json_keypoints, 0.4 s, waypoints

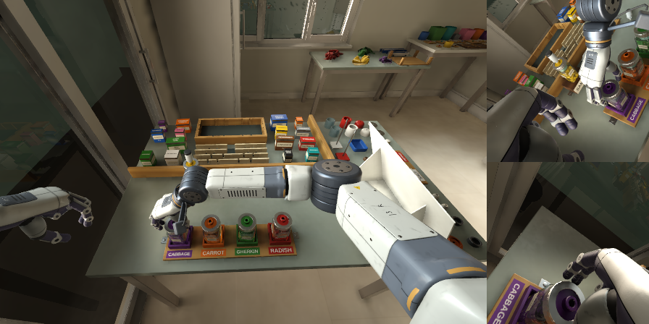R 422 206 121, 0 -1 -100, 8 100 -1, 67, tips 15 6 125, 24 88 125, 6 88 126, -10 40 66, -22 39 59. L 331 349 303, 0 0 -100, -87 50 0, 26, tips 15 -26 124, 23 -67 125, 6 -67 125, -10 -40 66, -21 -39 60. Base. Camera 131 -3 698, 70 -3 -72, -4 -100 0
{"right": {"points": [421.3, 207.3, 240.8, 418.1, 162.3, 121.4, 425.2, 249.0, 120.2], "thumb": [15.1, 5.7, 124.6], "index": [23.5, 87.8, 125.4], "middle": [6.0, 87.8, 125.5], "ring": [-10.0, 40.2, 65.9], "little": [-21.5, 39.2, 59.5]}, "left": {"points": [330.9, 349.7, 422.5, 310.9, 360.8, 302.5, 350.6, 338.1, 302.5], "thumb": [14.8, -26.4, 124.4], "index": [23.4, -67.1, 125.2], "middle": [6.5, -67.1, 124.9], "ring": [-9.7, -40.5, 65.9], "little": [-21.2, -38.9, 59.5]}, "base": [0.0, 0.0, 0.000]}

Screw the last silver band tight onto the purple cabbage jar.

{"right": {"points": [422.2, 206.0, 241.6, 438.4, 177.4, 121.7, 405.9, 234.1, 121.6], "thumb": [15.1, 17.0, 124.6], "index": [23.5, 75.4, 125.4], "middle": [6.0, 75.8, 125.5], "ring": [-9.9, 40.3, 65.8], "little": [-21.5, 39.5, 59.0]}, "left": {"points": [331.0, 349.7, 422.6, 310.9, 360.8, 302.6, 350.7, 338.0, 302.6], "thumb": [15.4, -26.3, 123.9], "index": [23.5, -67.3, 125.2], "middle": [6.4, -67.3, 124.9], "ring": [-9.7, -40.6, 65.9], "little": [-21.4, -39.3, 59.2]}, "base": [0.0, 0.1, 0.000]}
